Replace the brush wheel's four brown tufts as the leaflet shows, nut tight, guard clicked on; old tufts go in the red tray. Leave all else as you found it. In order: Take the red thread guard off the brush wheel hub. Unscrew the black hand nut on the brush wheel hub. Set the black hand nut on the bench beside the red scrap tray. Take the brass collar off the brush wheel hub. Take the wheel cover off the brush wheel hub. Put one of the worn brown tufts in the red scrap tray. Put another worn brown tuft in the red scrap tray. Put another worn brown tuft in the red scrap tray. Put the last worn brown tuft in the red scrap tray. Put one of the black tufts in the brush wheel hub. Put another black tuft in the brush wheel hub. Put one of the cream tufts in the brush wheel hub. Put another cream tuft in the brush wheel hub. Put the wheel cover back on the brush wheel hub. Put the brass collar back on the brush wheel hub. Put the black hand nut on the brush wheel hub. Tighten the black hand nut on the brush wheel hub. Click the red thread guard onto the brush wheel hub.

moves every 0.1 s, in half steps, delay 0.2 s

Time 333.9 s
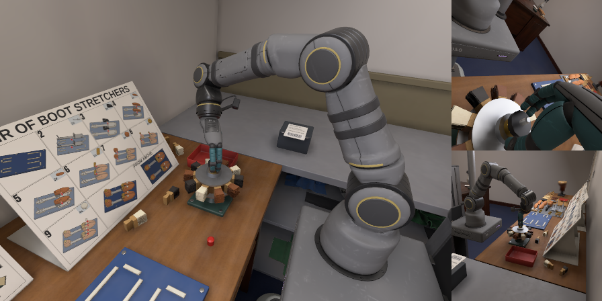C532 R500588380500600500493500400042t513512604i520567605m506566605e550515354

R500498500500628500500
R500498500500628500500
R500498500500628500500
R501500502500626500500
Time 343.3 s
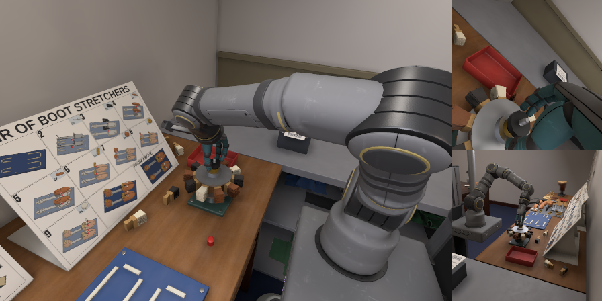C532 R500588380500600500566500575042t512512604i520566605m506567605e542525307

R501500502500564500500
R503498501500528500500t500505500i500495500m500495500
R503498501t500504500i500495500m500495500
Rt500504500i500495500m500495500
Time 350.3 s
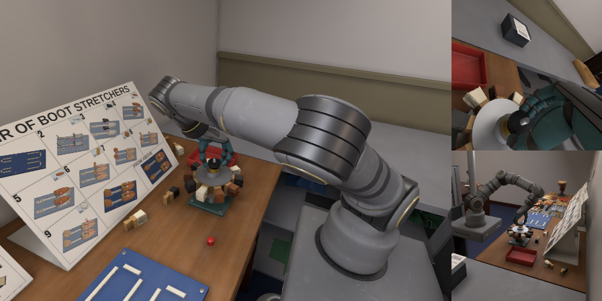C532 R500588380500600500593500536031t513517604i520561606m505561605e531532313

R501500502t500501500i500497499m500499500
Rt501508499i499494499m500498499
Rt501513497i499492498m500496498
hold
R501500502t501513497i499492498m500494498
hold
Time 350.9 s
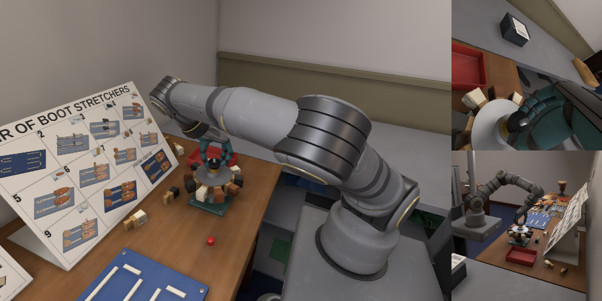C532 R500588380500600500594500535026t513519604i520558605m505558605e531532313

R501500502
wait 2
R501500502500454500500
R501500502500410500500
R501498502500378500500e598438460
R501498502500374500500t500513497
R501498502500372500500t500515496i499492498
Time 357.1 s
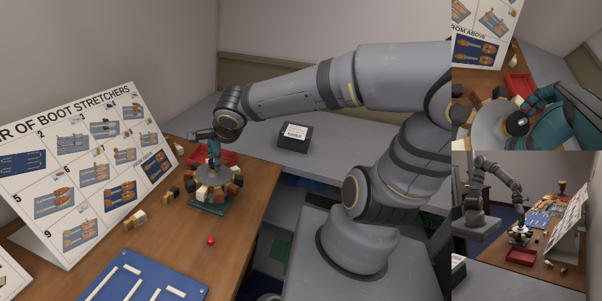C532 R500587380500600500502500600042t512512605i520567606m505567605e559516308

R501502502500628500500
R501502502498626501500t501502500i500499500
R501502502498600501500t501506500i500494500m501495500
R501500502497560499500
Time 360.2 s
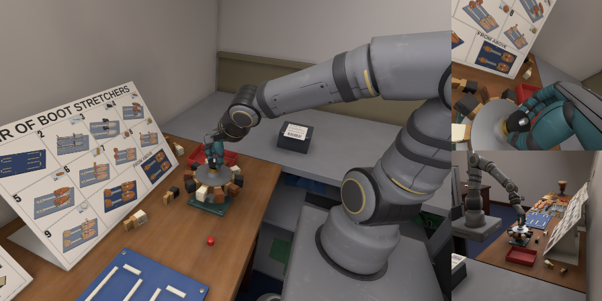C532 R500587380500600499440501580025t513519604i520558606m505557605e576508320

R500500500500408500500
R500500500500404500500
R499498498500396500500
R499498498498386501500
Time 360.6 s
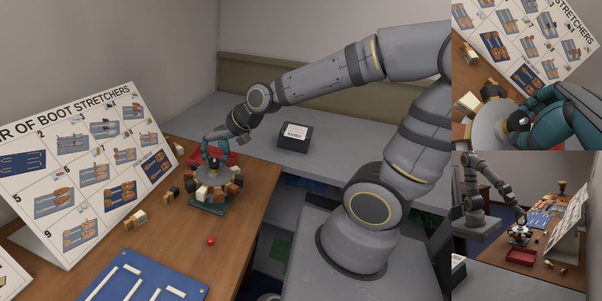C532 R500588380501600500405501532025t513520604i520558606m505557605e582506333

R499498498498378501500
R499498498498374501500
R502498499498372501500
R502498499498372501500
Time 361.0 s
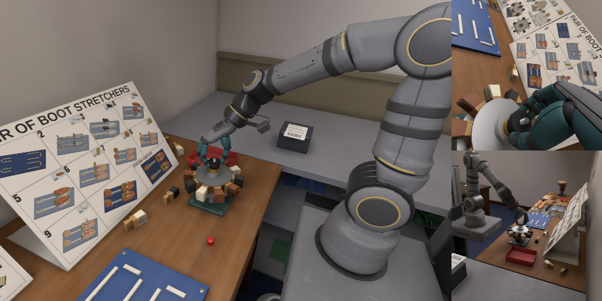C532 R500588380501600501409502458025t512520604i520558605m505557605e571507343

R502498499498370501500
R502498499497370499500
R503498501497370499500
R503498501497394499500t501507499i499495499m500496499
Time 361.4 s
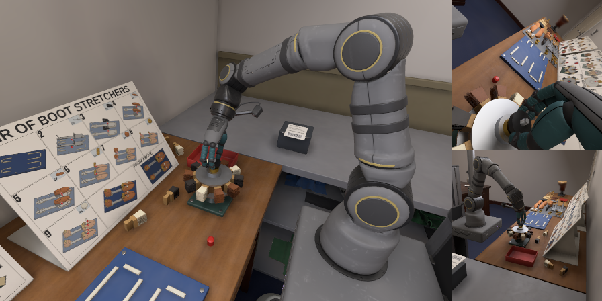C532 R500588380500600502469501405025t511519604i520557605m504557605e555512352

R503498501497436499500t501500500i500501500m500500501
R503498501498472501500t500499500m500501500
R501496502t500499500i500502500m500502500
R501496502t500499500i500502500m500502500
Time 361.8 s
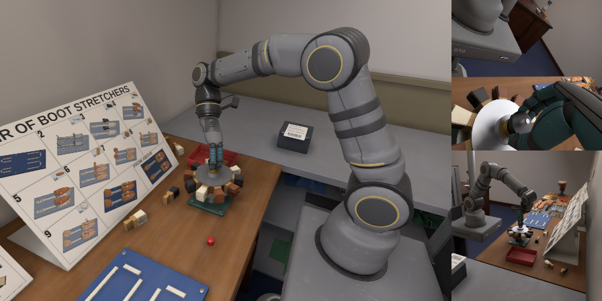C532 R500588380500600501517500401028t511517604i520559605m504558605e548517356

Rt500498500i500503500m500503500
Rt501494500i500507500m500508500
Rt501495500m501507500
Rt501497500
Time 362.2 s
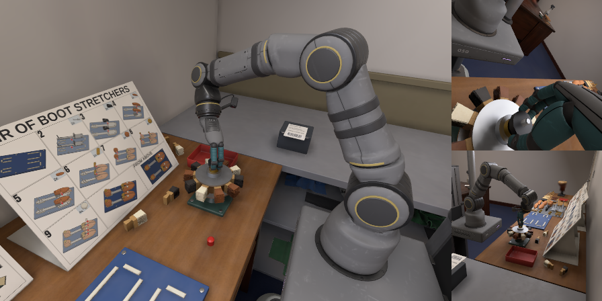C532 R500588380500600500518500402034t511515604i520562606m504562605e548517356

R500498500500508500500t501499500m501501500
R500498500500546500500
R500498500500588500500
R501498502500616500500
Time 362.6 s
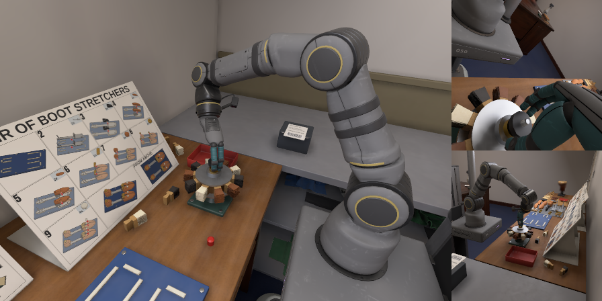C532 R500587380500600500509500400042t512512604i520567606m505567605e549516356

R501498502500626500500
R501498502500628500500
R500498500500628500500
R500500500498628501500
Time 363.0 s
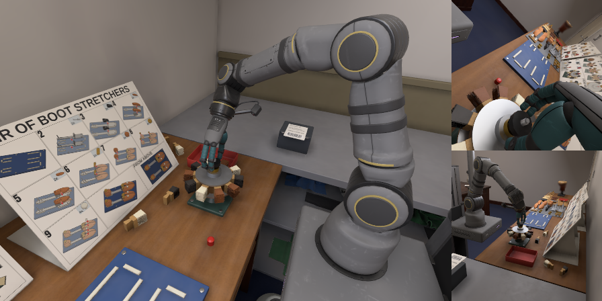C532 R500587380500600501437501422042t513512604i520567606m505567605e562509349

R500500500500626500500
R501500502500622500500
R499498503500618500500
R497498503501610502500e532502439
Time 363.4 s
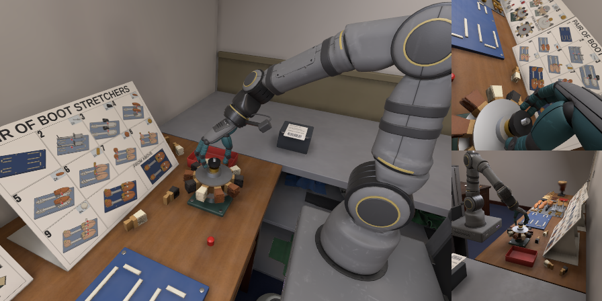C532 R500588380501600500400501492042t513512604i520567606m505567605e578506338

R496496501501600504500
R496498501501596502500
R496498500500598500500
R496500501500602500500e445518423
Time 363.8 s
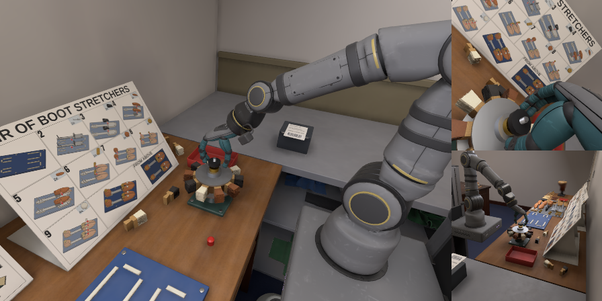C532 R500587380500600500417500555042t513512604i520567606m505567605e581507327

R498502501500610500500
R499502503500620500500e412532431
R499502503500626500500
R498502501500628500500
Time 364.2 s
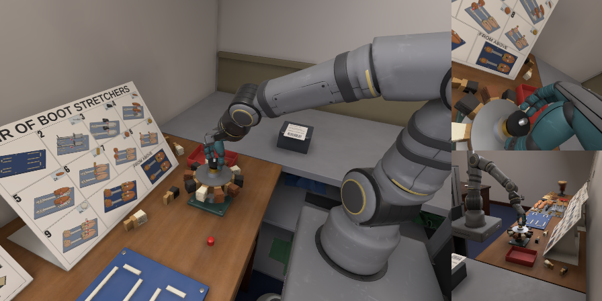C532 R500587380500600500471500596042t513512604i520567606m505567605e569511313

R500504500500628500500
R500504500500628500500
R500504500500628500500
R501502502498626501500t500501500i500499500
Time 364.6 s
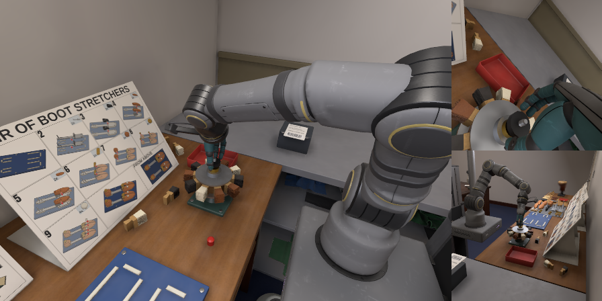C532 R500587380500600500550500586042t513512604i520567606m505567605e548521307

R501500502498600501500t500505500i500495500m500495500
R501500502498560501500
R503498501498524501500t500505500i500494500m500495500
Rt500504500i500494500m500495500
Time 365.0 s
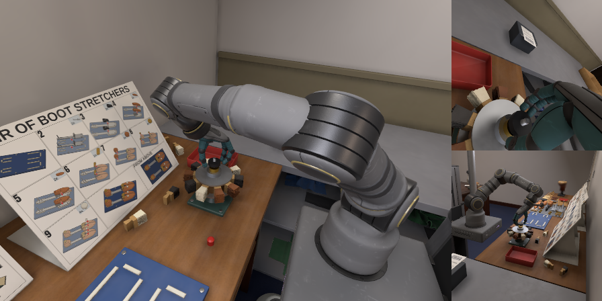C532 R500587380500600500592500538035t513515605i520563606m505563605e532531312

R501498502500502500500t500504500i500494500m500495500
Rt500504500i500496500m500495500
Rt500503499m500499499
R501500502500498500500t501509498i499494498m500497498
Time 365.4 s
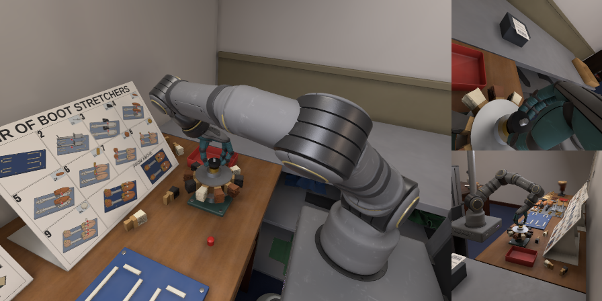C532 R500587380500600500594500535028t513518605i520559606m505559606e531531313

R501500502500470500500t501515496i499491497m500494497
R501498502500426500500t501516496m500493498e554462469
R501498502500390500500t502516496i499491498m500492498
R501498502500376500500
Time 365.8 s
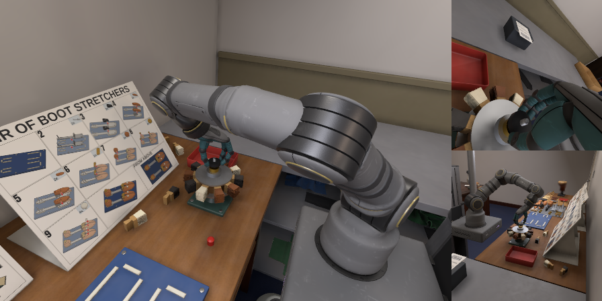C532 R500587380500600500586500552026t512519604i520558605m505558605e535529310

R499496503500372500500
R499496503500372500500
R499498503500372500500
R498498501500372500500
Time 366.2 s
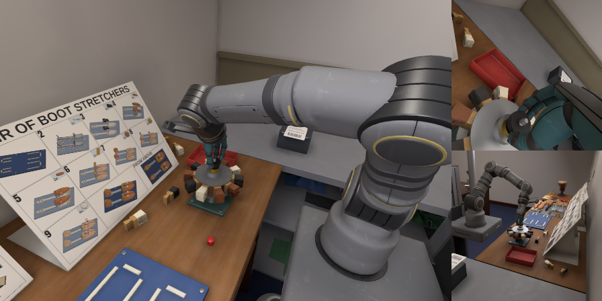C532 R500587380500600499522501598026t513519604i520558606m506558605e556517308

R497498499500378500500
R497498499500388500500
R499498498501396502500
R500498500501402502500
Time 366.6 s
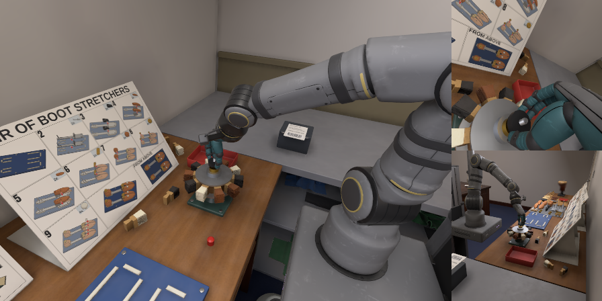C532 R500587380501600499446501584025t513520604i520558606m506558605e575508319

R500498500501406502500
R500498500500408500500t500514496i498489497
R499498498500400500500
R499498498498392501500
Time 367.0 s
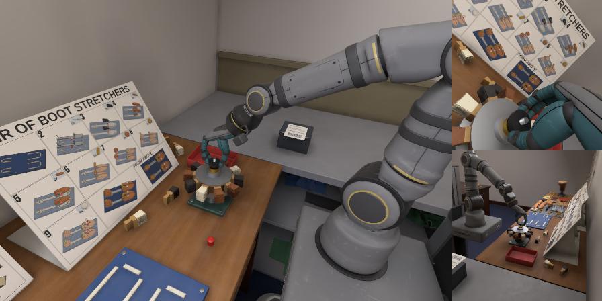C532 R500587380501600500408501538025t513521604i520559606m506558605e582506332

R499496498498382501500
R498496501498376501500
R498496501498372501500
R500496500496372501500
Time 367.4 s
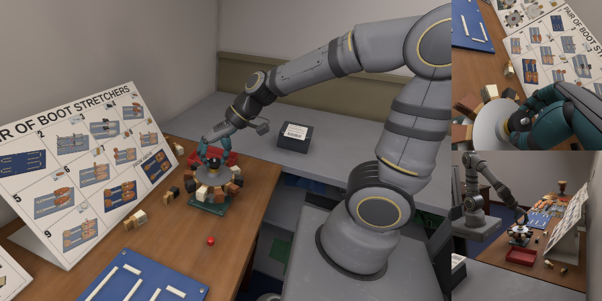C532 R500587380502600501405502467025t511521604i520559605m506559605e573506341

R500496500496370501500t503514497
R500496500498370501500
R500496500498370501500
R501496502498376501500
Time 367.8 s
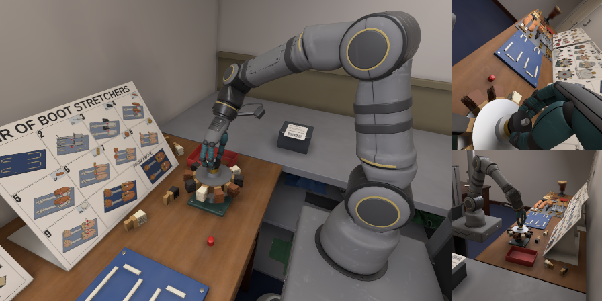C532 R500587380500600501460501408025t511520604i520558605m506558605e556511351

R501496502497414499500t504516496i499491498
R501496502497458499500
hold
hold
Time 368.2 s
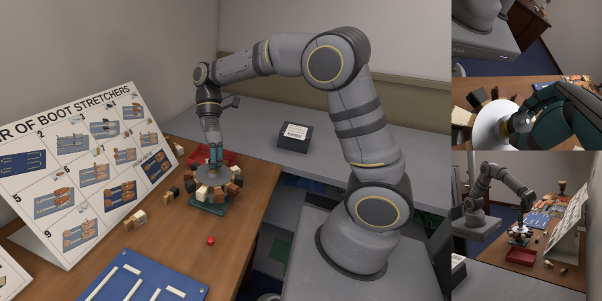C532 R500587380500600501517500401025t511520604i520558605m505558605e548517356

R501496502500500500500
hold
R501494502
R501490502
R501486502
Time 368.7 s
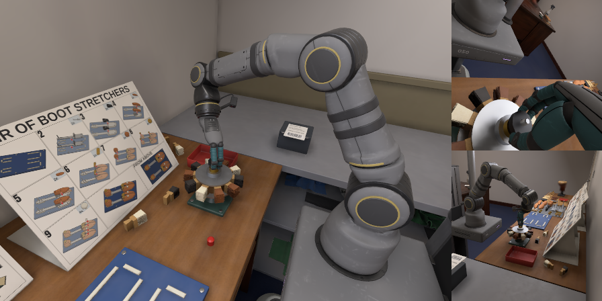C532 R500587380500600501518501402025t511520604i520558605m505558605e547517356

R501484502t505516496
hold
hold
hold
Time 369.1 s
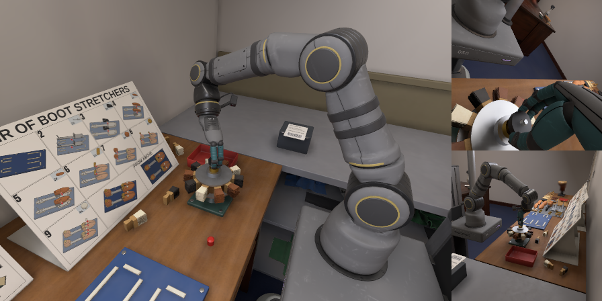C532 R500586380501600501518501402026t512520604i520558605m505558605e548517356

R501496502
R501502502t503512497i499493498m500495498
Rt501504499i500497499m500498499
R501500502t500499500i500501500m500501500
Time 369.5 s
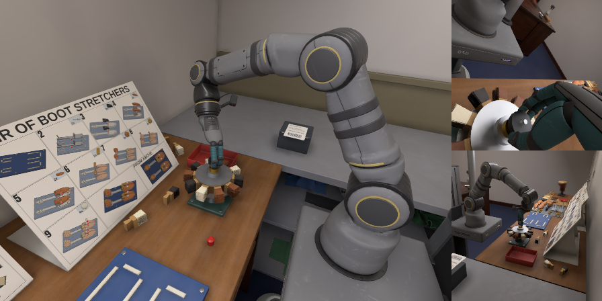C532 R500587380501600501518501402026t513520604i520558605m505558605e547517356

Rt500499500i500501500m500501500
Rt500498500i500502500m500502500
Rt501498500i500502500m500502500
Rt501494500i500507500m500506500
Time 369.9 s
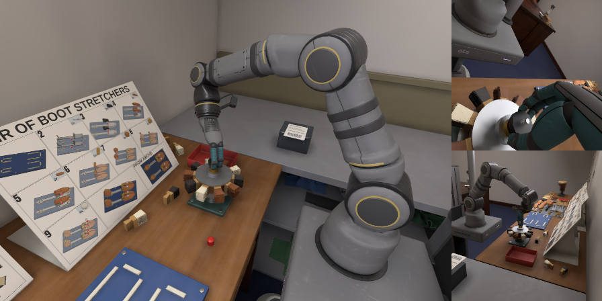C532 R500587380501600501518500402030t512518604i520560605m505560605e547517356

Rm500506500
Rt500496500
R500498500
R500498500500520500500
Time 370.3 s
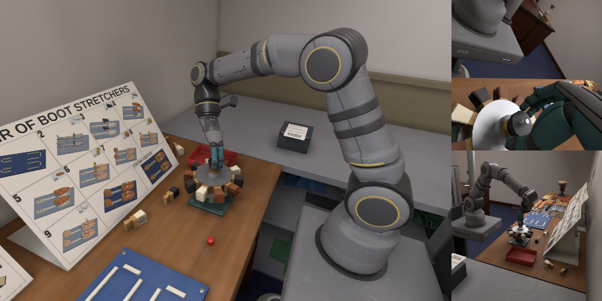C532 R500587380500600500518500402041t513512604i520566605m505566605e548517356

R500500500500556500500
R501498502501586502500
R501498502501600502500
R501498502498604501500
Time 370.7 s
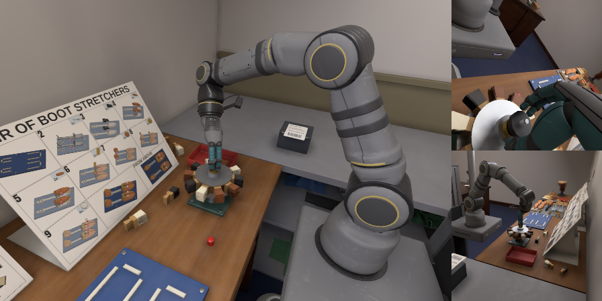C532 R500587380500600501489501401042t513512604i520567605m505567605e552514354

R500500500498604501500
R500500500500604500500
R500498500500602500500
R500498500500602500500
